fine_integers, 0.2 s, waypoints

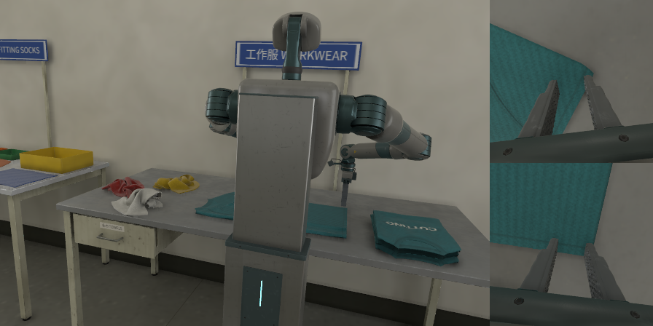R 640 -206 842, -1 0 -100, 100 2 -1, 40. L 768 300 842, -1 0 -100, 100 2 -1, 39. Base. Camera -1032 -194 1375, 93 29 -22, 30 -95 5
63957,-20558,84247,-21990,-22407,93,4010,76758,30021,84222,-21987,-22361,183,3853,0,0,0

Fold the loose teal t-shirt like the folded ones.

64674,-20567,82422,-22033,-22435,26,4010,77552,30114,82357,-22008,-22371,5,3853,7,-9,0
